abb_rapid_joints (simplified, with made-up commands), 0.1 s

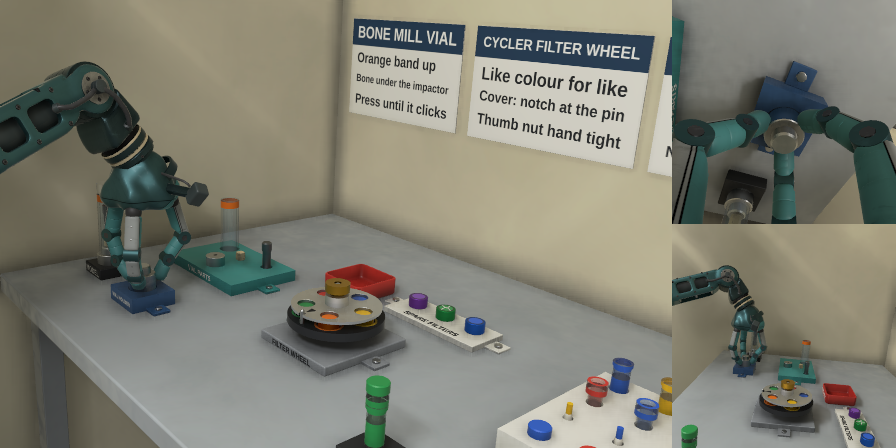R joints 1 5 104 -20 -74 -150, 463 -39 891, 0 0 -100, -86 51 1, 27, tips 0 -22 152, 19 11 152, -19 11 152. Torso joints 775. Camera -219 -657 1230, 86 43 -28, 46 -89 5
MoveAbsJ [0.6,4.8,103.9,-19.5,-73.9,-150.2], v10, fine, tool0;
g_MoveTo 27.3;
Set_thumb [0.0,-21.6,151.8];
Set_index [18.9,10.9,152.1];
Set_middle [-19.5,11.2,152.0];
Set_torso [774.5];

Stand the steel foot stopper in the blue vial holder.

MoveAbsJ [0.7,4.7,102.9,-19.6,-72.8,-149.8], v40, fine, tool0;
g_MoveTo 12.7;
Set_thumb [0.0,-1.3,141.8];
Set_index [-6.9,-4.4,136.0];
Set_middle [6.4,-4.1,135.8];
